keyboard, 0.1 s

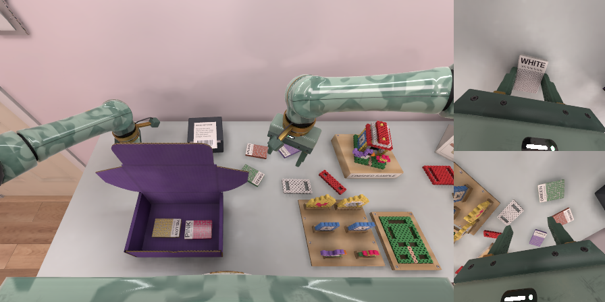R 162 479 320, 1 100 -1, -86 1 51, 72. L -294 600 391, 0 100 0, 31 0 -95, 49. Base. Head 0 55. Camera 612, 0 82 57, 100 0 0

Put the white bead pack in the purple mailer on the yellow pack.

R> a6 f2 w17 e10 L> x5
